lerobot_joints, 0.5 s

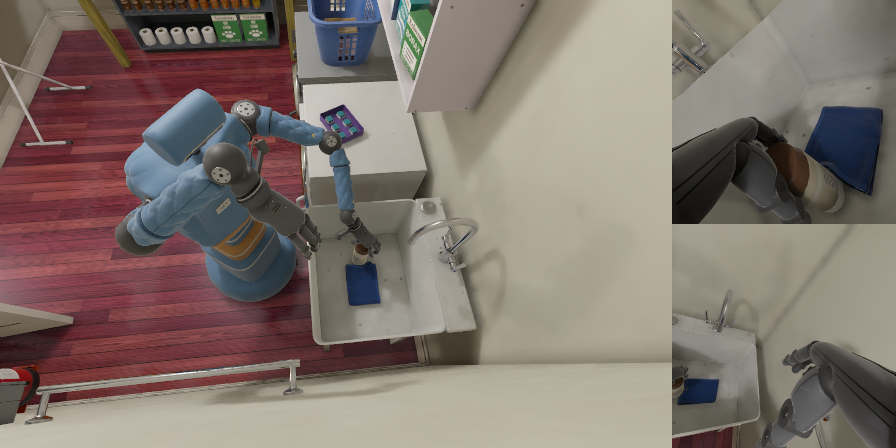R joints 149 14 -95 52 -78 98 -142, 554 -127 1378, 0 0 -100, 100 0 0, 96, tips 17 -13 122, 29 106 124, 6 107 125, -18 107 121. L joints 87 25 -118 72 45 -40 80, 659 180 708, 0 1 -100, -100 1 0, 91, tips 17 8 123, 28 -97 126, 6 -102 125, -18 -102 121. Torso joints 297. Camera 758 -329 2001, -19 39 -90, 87 49 3
{"right_j1.pos": 149.2, "right_j2.pos": 14.4, "right_j3.pos": -94.6, "right_j4.pos": 52.3, "right_j5.pos": -78.4, "right_j6.pos": 97.7, "right_j7.pos": -141.9, "right_grip.pos": 100, "right_thumb_x.pos": 16.8, "right_thumb_y.pos": -12.7, "right_thumb_z.pos": 121.9, "right_index_x.pos": 29.1, "right_index_y.pos": 105.9, "right_index_z.pos": 123.5, "right_middle_x.pos": 5.6, "right_middle_y.pos": 107.0, "right_middle_z.pos": 124.6, "right_ring_x.pos": -18.0, "right_ring_y.pos": 106.8, "right_ring_z.pos": 121.1, "left_j1.pos": 87.2, "left_j2.pos": 25.0, "left_j3.pos": -117.8, "left_j4.pos": 71.8, "left_j5.pos": 44.6, "left_j6.pos": -39.6, "left_j7.pos": 80.2, "left_grip.pos": 95, "left_thumb_x.pos": 16.8, "left_thumb_y.pos": 8.5, "left_thumb_z.pos": 123.2, "left_index_x.pos": 28.1, "left_index_y.pos": -97.1, "left_index_z.pos": 126.2, "left_middle_x.pos": 5.6, "left_middle_y.pos": -101.8, "left_middle_z.pos": 124.8, "left_ring_x.pos": -17.5, "left_ring_y.pos": -102.0, "left_ring_z.pos": 121.0, "t1.pos": 296.6}

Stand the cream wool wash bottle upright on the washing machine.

{"right_j1.pos": 149.1, "right_j2.pos": 14.2, "right_j3.pos": -94.7, "right_j4.pos": 51.9, "right_j5.pos": -78.4, "right_j6.pos": 97.6, "right_j7.pos": -142.2, "right_grip.pos": 100, "right_thumb_x.pos": 16.8, "right_thumb_y.pos": -12.7, "right_thumb_z.pos": 121.9, "right_index_x.pos": 29.1, "right_index_y.pos": 105.9, "right_index_z.pos": 123.5, "right_middle_x.pos": 5.6, "right_middle_y.pos": 107.0, "right_middle_z.pos": 124.6, "right_ring_x.pos": -18.0, "right_ring_y.pos": 106.8, "right_ring_z.pos": 121.1, "left_j1.pos": 84.3, "left_j2.pos": 23.6, "left_j3.pos": -117.6, "left_j4.pos": 68.0, "left_j5.pos": 43.2, "left_j6.pos": -37.5, "left_j7.pos": 80.5, "left_grip.pos": 95, "left_thumb_x.pos": 16.9, "left_thumb_y.pos": 8.4, "left_thumb_z.pos": 123.6, "left_index_x.pos": 29.1, "left_index_y.pos": -102.1, "left_index_z.pos": 124.2, "left_middle_x.pos": 5.6, "left_middle_y.pos": -101.5, "left_middle_z.pos": 125.1, "left_ring_x.pos": -17.6, "left_ring_y.pos": -101.9, "left_ring_z.pos": 121.1, "t1.pos": 296.3}
